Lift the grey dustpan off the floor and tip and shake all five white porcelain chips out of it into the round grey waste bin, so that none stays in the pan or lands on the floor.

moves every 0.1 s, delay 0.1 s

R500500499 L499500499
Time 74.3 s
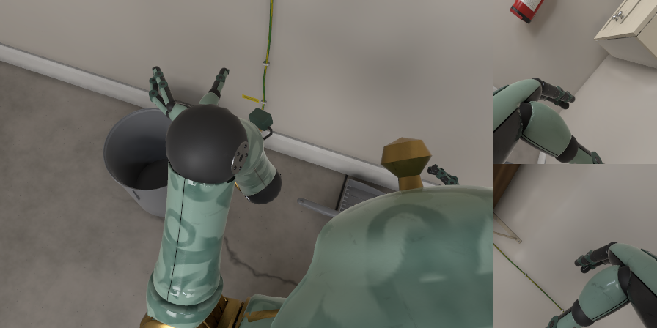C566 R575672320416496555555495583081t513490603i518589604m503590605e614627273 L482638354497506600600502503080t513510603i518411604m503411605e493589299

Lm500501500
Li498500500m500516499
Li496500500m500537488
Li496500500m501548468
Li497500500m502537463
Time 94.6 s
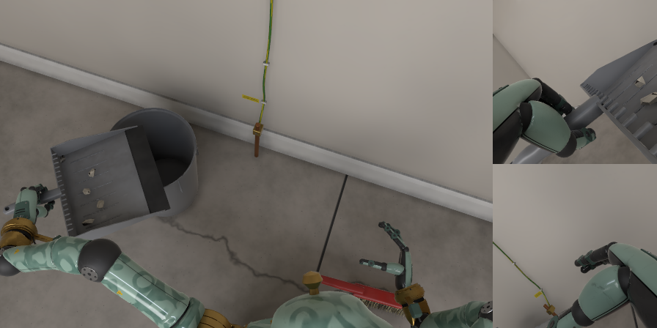C566 R575750320416496555555495583081t513490603i518589604m503590605e614705273 L387738343507588547530543415004t517473603i513451604m506462550e439693296

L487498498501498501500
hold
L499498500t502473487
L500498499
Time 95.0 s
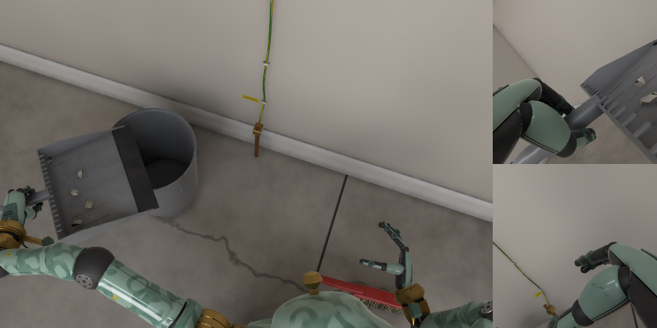C566 R575750320416496555555495583081t513490603i518589604m503590605e614705273 L384738342505588548531544416004t517473603i513451604m506462550e437696294

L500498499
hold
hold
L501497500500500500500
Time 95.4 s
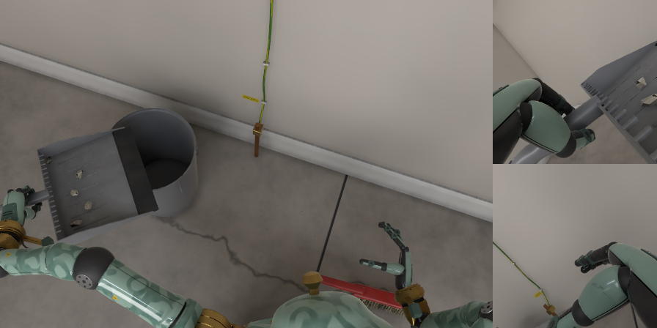C566 R575750320416496555555495583081t513490603i518589604m503590605e614705273 L384738342504588548531544416005t516474603i514451604m506462550e437696294

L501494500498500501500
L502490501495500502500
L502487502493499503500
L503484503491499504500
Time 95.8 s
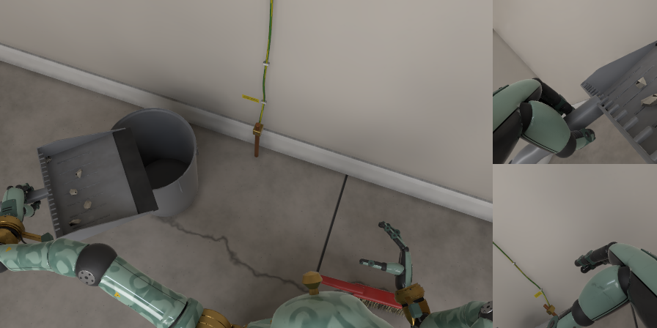C566 R575750320416496555555495583081t513490603i518589604m503590605e614705273 L384735343500591541530539413005t516474603i514451604m506462550e440693296

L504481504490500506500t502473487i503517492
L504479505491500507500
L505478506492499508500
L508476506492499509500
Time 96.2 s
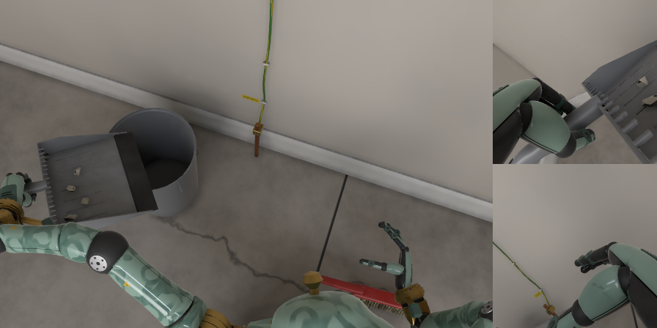C566 R575750320416496555555495583081t513490603i518589604m503590605e614705273 L385728345491595529527531409005t516474603i515451604m506461550e444689300

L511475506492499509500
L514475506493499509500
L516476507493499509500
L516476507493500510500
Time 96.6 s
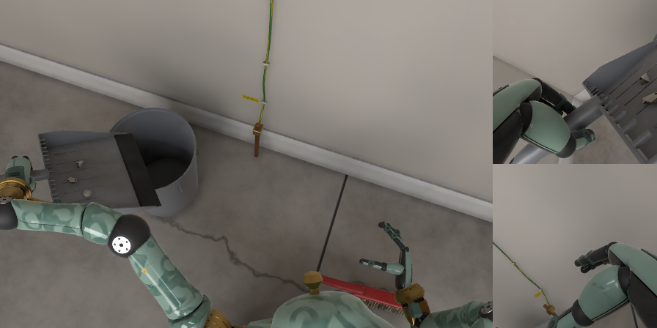C566 R575750320416496555555495583081t513490603i518589604m503590605e614705273 L389718347476596517524523406005t516474603i515451604m506461550e454684305

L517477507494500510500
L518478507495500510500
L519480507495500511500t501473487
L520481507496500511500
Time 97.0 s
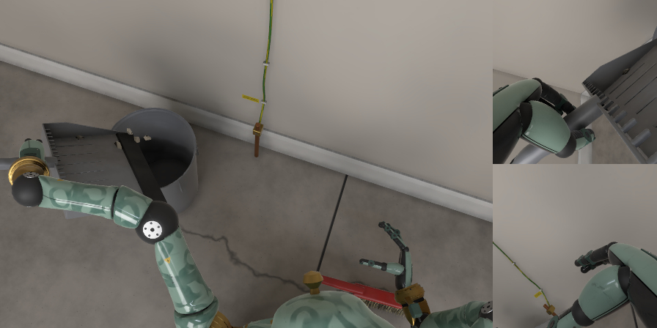C566 R575750320416496555555495583081t513490603i518589604m503590605e614705273 L396708351460591508521518404005t516473603i515451604m506461550e465680310

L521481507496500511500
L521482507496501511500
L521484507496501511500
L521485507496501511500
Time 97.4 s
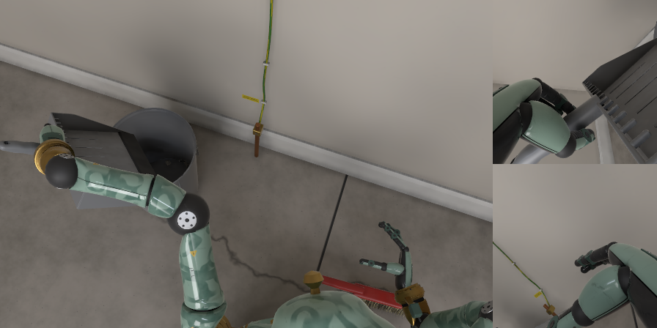C566 R575750320416496555555495583081t513490603i518589604m503590605e614705273 L405700354444583503517515403004t516473603i515451604m506461550e478680313

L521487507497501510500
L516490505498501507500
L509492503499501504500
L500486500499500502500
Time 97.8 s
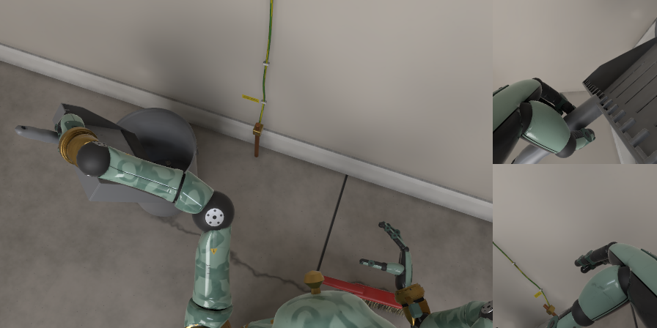C566 R575750320416496555555495583081t513490603i518589604m503590605e614705273 L412695357433574500514513402004t516473603i515451604m506461551e489682315

L495481498
L499495499
L505511500
L502502500
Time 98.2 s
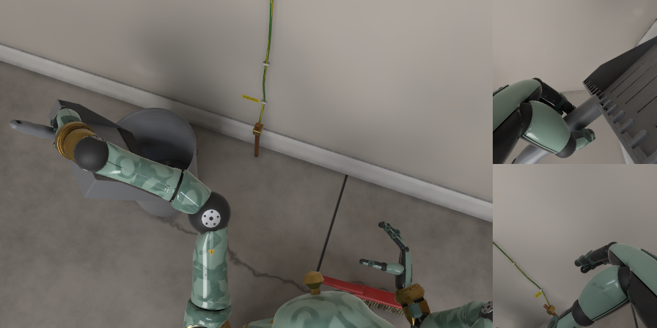C566 R575750320416496555555495583081t513490603i518589604m503590605e614705273 L412693357432574500514513402004t516473603i515451604m506461551e488682315

L496488498
L499496498
L505510500
L502502500t500473487
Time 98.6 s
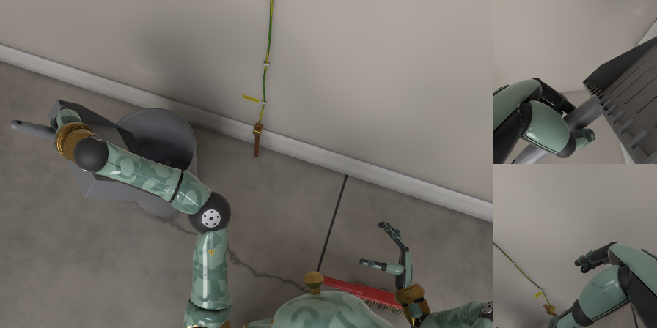C566 R575750320416496555555495583081t513490603i518589604m503590605e614705273 L412693357432574500514513402004t516473603i515451604m506461551e488682315

L496487498
L499494497
L505510499
L505511500
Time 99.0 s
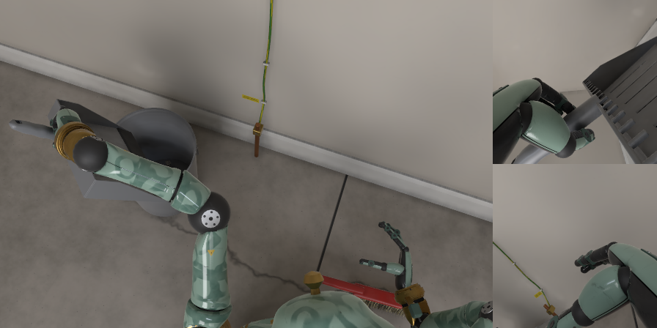C566 R575750320416496555555495583081t513490603i518589604m503590605e614705273 L411692356432574500514513402004t516473603i515451604m506461551e487681314

hold
L501499499
hold
hold
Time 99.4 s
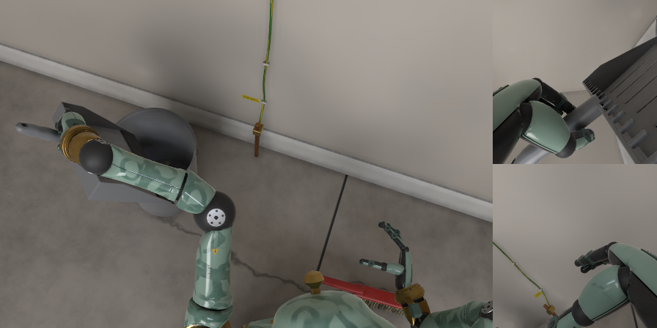C566 R575750320416496555555495583081t513490603i518589604m503590605e614705273 L412694357432574500514512402004t516473603i515451604m506461551e489682315

hold
L501498499
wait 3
Le501495497
Le502486490
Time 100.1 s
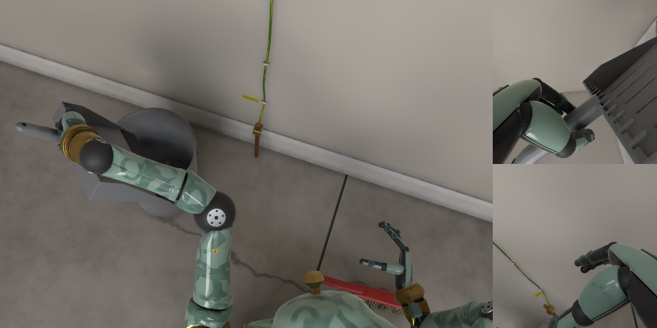C566 R575750320416496555555495583081t513490603i518589604m503590605e614705273 L412694357432574500514512402004t516473603i515451604m506461551e489682315

Le501481485
Le499481484
Le497483484
L502498499e496486486
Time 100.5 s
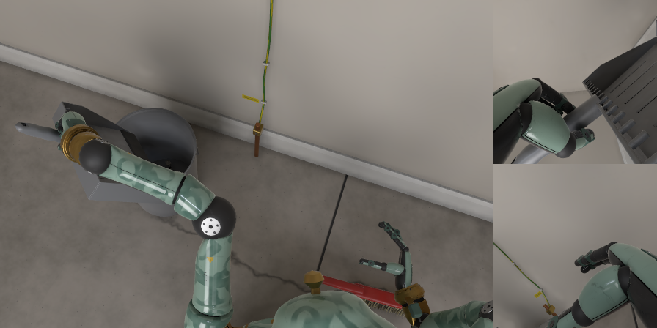C566 R575750320416496555555495583081t513490603i518589604m503590605e614705273 L412694357432574500514512402004t516473603i515451604m506461551e489673307

L507498501501501498500
L514499503501502495500t499473487
L524500506501503491500
L533501508502505488500
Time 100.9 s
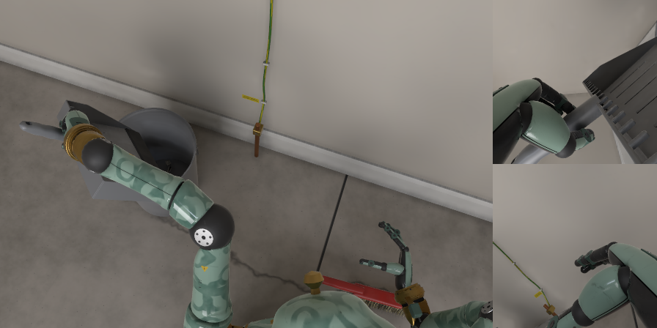C566 R575750320416496555555495583081t513490603i518589604m503590605e614705273 L416694358436577501513513402004t515473603i515451604m506461551e490670305

L541503510503506485500
L544507511503508483500
L543511510504509484500
L542514509504509484500
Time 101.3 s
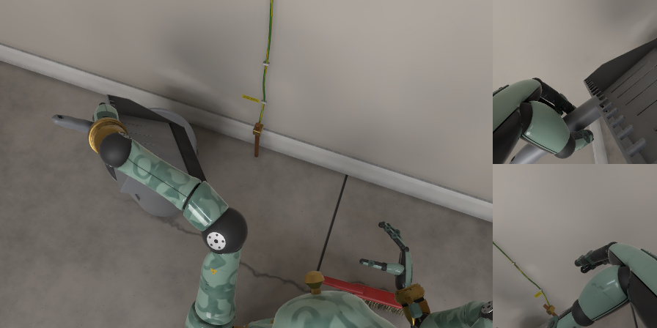C566 R575750320416496555555495583081t513490603i518589604m503590605e614705273 L435697363454588510505514401004t514473603i515451604m506461551e496669302

L542518507505510484500
L540521506506511485500e506493488
L538524505507511486500e503493489
L538527503507511487500e501495491
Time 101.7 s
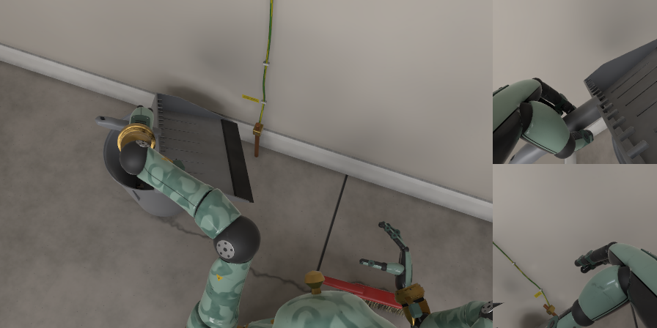C566 R575750320416496555555495583081t513490603i518589604m503590605e614705273 L453706367476594523494522403004t514473603i515451604m506461551e499667297

L537530501508511487500
L537532500509511487500
L537534499510510488500
L536535498510508489500
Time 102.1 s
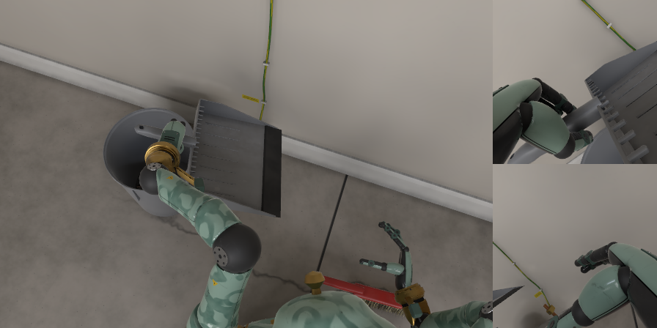C566 R575750320416496555555495583081t513490603i518589604m503590605e614705273 L468718368495593535485534407005t513473603i515451604m506461551e499666295

L536534497508507490500
L537533496505506492500
L538532496502504494500
L540531495500503495500t504472487i502516493e514514510
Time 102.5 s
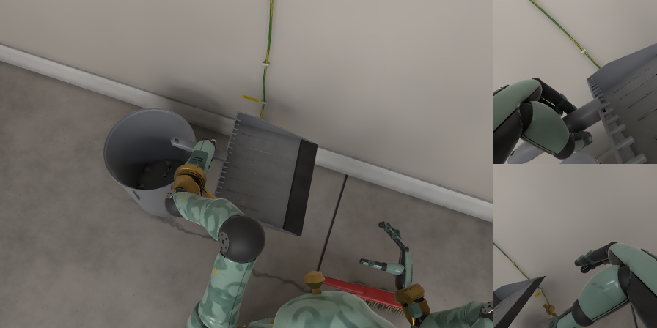C566 R575750320416496555555495583081t513490603i518589604m503590605e614705273 L487735367512588546480548414005t512474603i515451604m506461551e504672302

L541530495499502495500e507510508
L542528495499502496500e507510507
L542528494499502496500e507512508
L543528494499501496500t506472486i494514493e505513509
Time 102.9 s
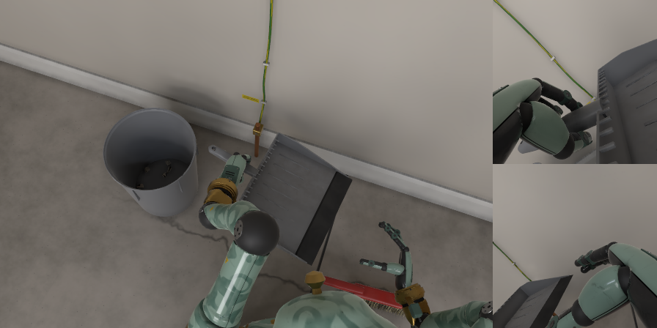C566 R575750320416496555555495583081t513490603i518589604m503590605e614705273 L503747365517588545480548415004t511474603i522453604m505461552e507675304

L543527495e504515510
L542527495499501497500t509472486e504517512
L542528495e504521514
L542528494499501497500e506525513
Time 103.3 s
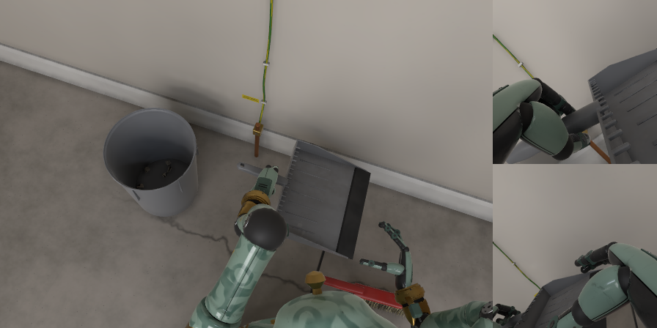C566 R575750320416496555555495583081t513490603i518589604m503590605e614705273 L522759363520587544481548414005t510474603i513451604m506461550e511682308

L542528495499501497500e506528512
L542529495e505532512
L541530495499501498500e507536510
L539530495e505539509
